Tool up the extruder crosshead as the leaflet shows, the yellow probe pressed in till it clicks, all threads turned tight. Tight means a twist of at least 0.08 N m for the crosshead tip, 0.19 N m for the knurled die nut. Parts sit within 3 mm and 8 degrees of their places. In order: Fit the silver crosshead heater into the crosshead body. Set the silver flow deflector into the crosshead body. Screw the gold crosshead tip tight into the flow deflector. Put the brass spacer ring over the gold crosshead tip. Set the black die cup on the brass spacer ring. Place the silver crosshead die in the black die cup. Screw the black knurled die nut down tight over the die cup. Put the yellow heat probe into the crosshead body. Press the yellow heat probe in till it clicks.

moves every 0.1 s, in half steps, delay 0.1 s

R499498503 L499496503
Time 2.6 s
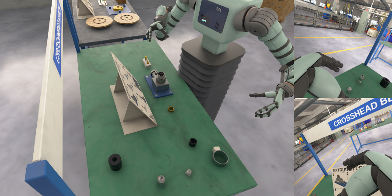C545 R513609470532533411406497465081t513490603i518589604m503590605e525652566 L606630374412546514514497599081t513510603i518411604m503411605e689634447

R498496501
R500494494498498507500
R500488483498496516500e485490495
R500482472495494526500e471482492
R500474461495492536500e461474487
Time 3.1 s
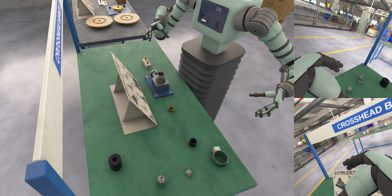C545 R513608467531535411408489463081t513490603i518589604m503590605e523651565 L606630374412546514514497599081t513510603i518411604m503411605e689634447

R500470451493490548500e452466482
R506466442491488561500e446454482
R511466438491484576500e441446480
R515464434489482590500e438434477
R521470436487480601500e436424478
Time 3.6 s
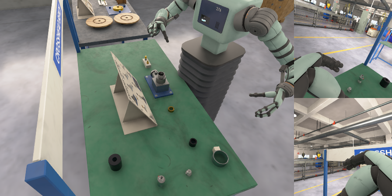C545 R514600451518544412435439456081t513490603i518589604m503590605e510640560 L606630374412546514514497599081t513510603i518411604m503411605e689634447

R531472441486476615500e438412477
R550474451482468625500e443406475
R582474468475458630500e452404471
R617484492469446632500
R636506514468434634500
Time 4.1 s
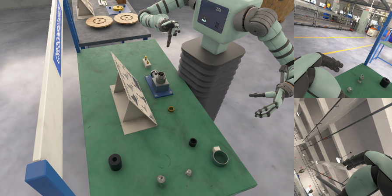C545 R529593437498534406543415469081t513490603i518589604m503590605e494617553 L606630373412546514514497599081t513510603i518411604m503411605e689634447

R631540535471426636500e479404463
R606574553477420635500e485400465
R562602566485418634500e492400467
R511616573494418631500e497402471
R458612576506420626500e506400472
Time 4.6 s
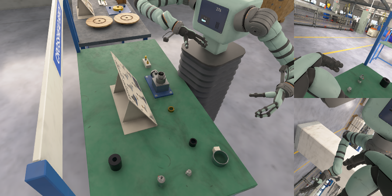C545 R557612449532529410590520538081t513490603i518589604m503590605e489592544 L606630373412546514514497599081t513510603i518411604m503411605e689635447

R409596576517426622500e510402477
R370568575527436614500e515402483
R337540578537448602500e517410494
R312512589546462585500e515422511
R303486608553478565500e511430530
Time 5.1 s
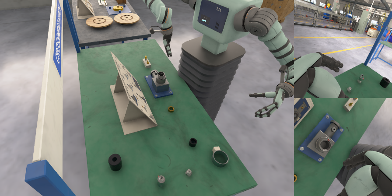C545 R524634471523579443502558581081t513490603i518589604m503590605e491567541 L606630373412546514514497599081t513510603i518411604m503411605e689634447

R318474623553492544500e509444539
R349466626551502527500e508454544
R384462622546508514500e507468540
R413462608538510505500e507474536
R438466590530510501500e507478529
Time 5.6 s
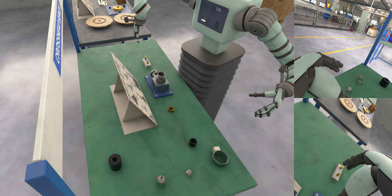C545 R481627504499599485487515598081t513490603i518589604m503590605e493553553 L606630374412546514514497599081t513510603i518411604m503411605e689634447

R459472571522510500500e505484524
R475480552515508499500e504490516
R488488530510504498500e501496508
R496496512
hold
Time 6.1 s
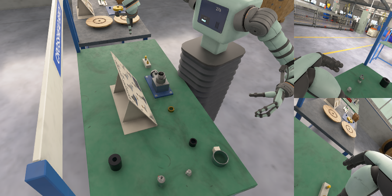C545 R473621519500600500493500600081t513490603i518589604m503590605e494549559 L606630374412546514514497599081t513510603i518411604m503411605e689634447

hold
hold
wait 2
R501496504
R502494506
hold
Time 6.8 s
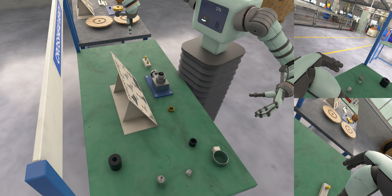C545 R473621519500600500493500600081t513490603i518589604m503590605e494549559 L606630374412546514514497599081t513510603i518411604m503411605e689634447

hold
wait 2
L497496497496500500500
L492496490491500499500e498498488
L485496482486502497500e498494479
L478496476479502495500e496492472
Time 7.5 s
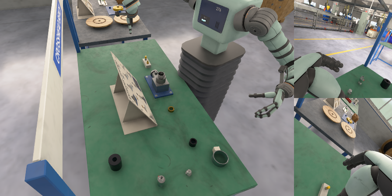C545 R473621519500600500493500600081t513490603i518589604m503590605e494549560 L605630372413547513514500599081t513510603i518411604m503411605e689634445

L471494468470502494500e493490466
L463492465462504491500e491488459
L457490461455504489500e488484453
L452486458448506488500e486480447
L447482458439508485500e482474443
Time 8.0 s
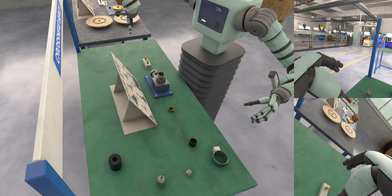C545 R473621519500600500493500600081t513490603i518589604m503590605e494549560 L596630362416555500519529594081t513510603i518411604m503411605e687631435

L443478462429512482500e479470440
L438472468422516481500e476464438
L436468478412520478500e473456435
L436466488403524477500e474448437
L439468502396530476500e472440438
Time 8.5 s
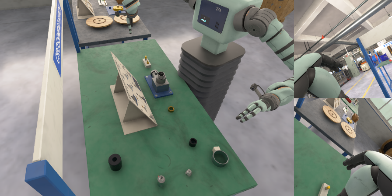C545 R473621519500600500493500600081t513490603i518589604m503590605e494549560 L579624351424558470539577551081t513510603i518411604m503410605e681621418

L441474520391538473500e469434441
L448476537386546475500
L454478558384556478500
L458482576388562483500
L465492586396566486500e463464469
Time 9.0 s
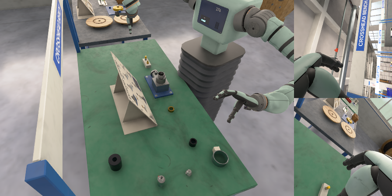C545 R473621519500600500493500600081t513490603i518589604m503590605e494549560 L564617357418530452555564446081t513510603i518411604m503410605e672605403

L476506588402568484500e459472471
L492522580406572483500e463472476
L512536564410572477500e466470479
L528544541416572470500e467468481
L545548517422568465500e464464479
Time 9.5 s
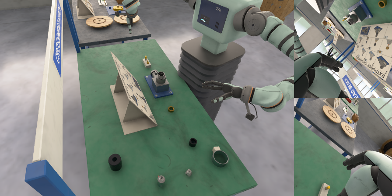C545 R473621519500600500493500600081t513490603i518589604m503590605e494549560 L559621379401516495502480402081t513510603i518411604m503410605e663596396

L556546496429564459500e468468484
L560540483435560448500
L551532487444550442500
Re500502500 L538526498455536444500e458458486
L533516502461526449500e462456489
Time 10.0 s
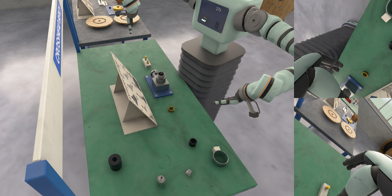C545 R473621519500600500493500600081t513490603i518589604m503590605e494549560 L574636379425562525436443449081t513510603i518411604m503410605e654586392

L537506496462522452500e467458493
L541496489464518456500e471454496
L544490481465512460500e478460500
L545480476465510464500e484462502
L545478476466508468500e486464503
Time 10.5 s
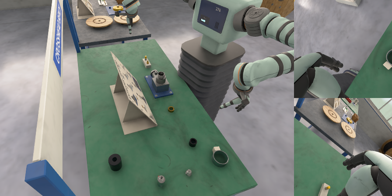C545 R473621519500600500493500600081t513490603i518589604m503590605e494549560 L586638374463593508408465480081t513510603i518411604m503410605e647573391

L543474477467506470500e493468505
L539470479468504474500e493470505
L536470482470502477500e496472506
L534472483473502480500e498474507
L533474485476502483500e500480506
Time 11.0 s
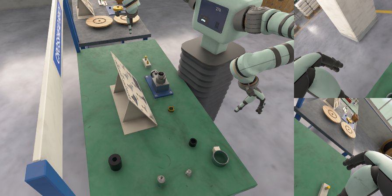C545 R473621519500600500493500600081t513490603i518589604m503590605e494549560 L599632366488597480401487492081t513510603i518411604m503410605e647564393

L528474489480500486500e502484506
L524476491483500489500e502484506
L521482494486500491500e500488504
L518484495488500492500e501490504
L513486499492500495500e499494503
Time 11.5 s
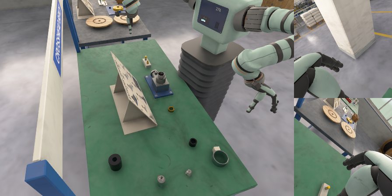C545 R473621519500600500493500600081t513490603i518589604m503590605e494549560 L607626362500593462400497494081t513510603i518411604m503410605e648559395

L509490501494500496500e498496501
hold
hold
hold
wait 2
L501494504
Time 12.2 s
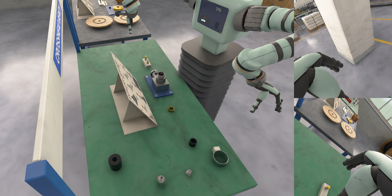C545 R473621519500600500493500600081t513490603i518589604m503590605e494549560 L609624361503591458400500494081t513510603i518411604m503410605e649558395

L502492506
hold
hold
hold
B498502495
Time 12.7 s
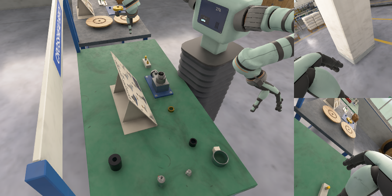C545 R473621519500600500493500600081t513490603i518589604m503590605e494549560 L609624361503591458400500494081t513510603i518411604m503410605e649558395

B493508482
B486516465
B480523450
B476527442
B475528441
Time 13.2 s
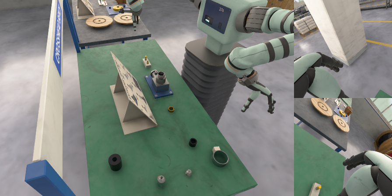C545 R483622532500600500505500600081t513490603i518589604m503590605e507549568 L599624359498591458400501506081t513510603i518411604m503410605e645558389

B478525446
B483519457
B490511474
hold
hold
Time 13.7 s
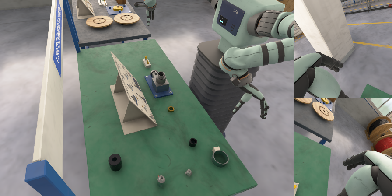C545 R503620545499600501521500598081t513490603i518589604m503590605e533549579 L590624356491591459402500522081t513510603i518411604m503410605e636558379

L494496507
hold
hold
hold
hold
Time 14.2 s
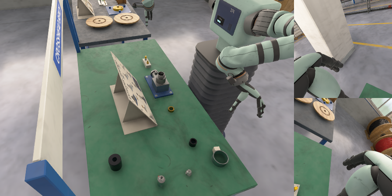C545 R501621546500600500521500598081t513490603i518589604m503590605e533549579 L588624357491591459402500522081t513510603i518411604m503410605e637558379

hold
hold
hold
hold
R505504502e499504498 L505504502e500510500
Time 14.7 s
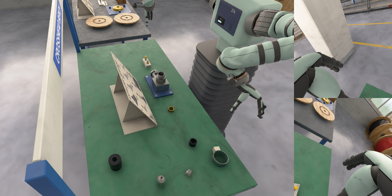C545 R500621546500600500520500598081t513490603i518589604m503590605e533549579 L588624357491591459402500522081t513510603i518411604m503410605e636558379

R505512502e500512496 L505514502e499522498
R503522501e499522496 L504522500e499532498
R500530500e498530494 L500530500e499540498
R498538501e497538497 L499538503e499548496
R501548502e495544498 L500544504e499552496
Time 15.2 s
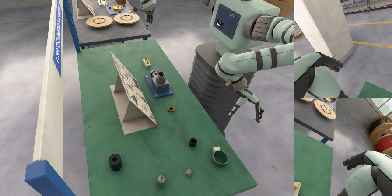C545 R501628545500600500520500598081t513490603i518589604m503590605e532553578 L589631356491591459402500522081t513510603i518411604m503410605e637564378

R501550504e495544498 L501548504e497550497
R501546504e493544498 L503544501500500500500e497550497
R503534503500500500500e496538500 L503534501e499546496
R503532503e496536500 L503532503e499542496
R503534501e493538498 L503534503e497542497
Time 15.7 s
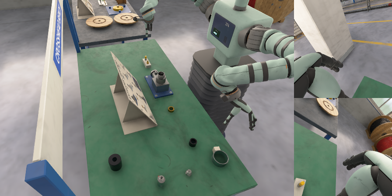C545 R501641546500600500521499598081t513490603i518589604m503590605e531565578 L588644356491591459402500522081t513510603i518411604m503410605e637578377

R501534502e493536498 L501532502e497540497
R501530502e495532498 L499528503e497538497
R501530502e496534500 L501530502e497538497
R501538504e492540501 L503536501e497542497
R501536504e492538501 L503534503e497542497
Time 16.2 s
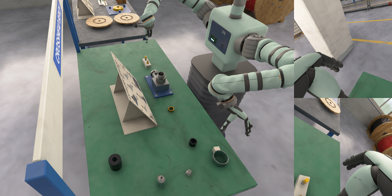C545 R500651545500600500520499598081t513490603i518589604m503590605e529575579 L588654356491591459402500522081t513510603i518411604m503410605e637589376

R501532502e493536498 L501532504e497540497
R503536501e491540499 L501536502e495542498
R503538503499500498500e490542502 L501536502e497546497
R501534502e492540501 L501534502e497544497
R501536502e489540500 L503536501499500498500e497544497
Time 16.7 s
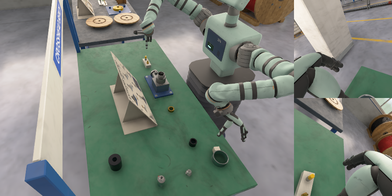C545 R500662545501600500520500598081t513490603i518589604m503590605e527585580 L588665357491591459402500522081t513510603i518411604m503410605e637601376

R501540504e489542500 L503536501e497546497
R501538504e490542502 L503536503e497546499
R503540503e488546502 L501538504e497546499
R503540501e486546503 L501540502e497546497
R501540502e485546501 L501540502e497544499
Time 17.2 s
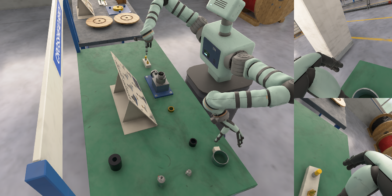C545 R501674546501600500521500598081t513490603i518589604m503590605e525597581 L588676357492591459402501522081t513510603i518411604m503410605e637614375

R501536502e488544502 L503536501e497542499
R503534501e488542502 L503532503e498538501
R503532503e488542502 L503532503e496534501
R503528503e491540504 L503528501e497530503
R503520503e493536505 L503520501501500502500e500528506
